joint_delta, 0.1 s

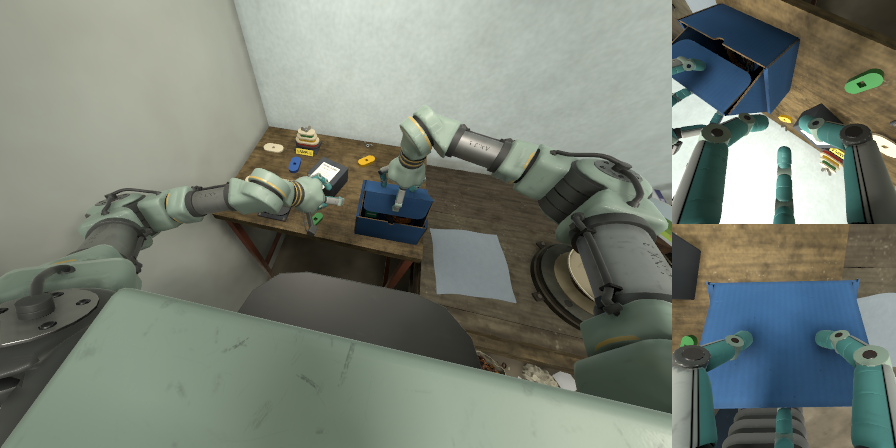R joints 78 21 -87 89 -141 103 -22, 557 -75 173, 15 0 -99, -51 -85 -7, 80, tips 0 -48 146, 42 24 147, -42 24 147. L joints 47 48 -67 130 52 -76 56, 490 116 187, 60 -40 -69, -46 53 -71, 41, tips 0 28 146, 25 -14 147, -25 -14 146. Torso joints 469. Base. Camera 93 15 691, 52 11 -85, 21 -98 0

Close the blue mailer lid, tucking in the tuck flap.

R478522484581418472574484t500500500i498501500m506496500 L422521535452368633480507t500503500i503498500m497497500 B500500500
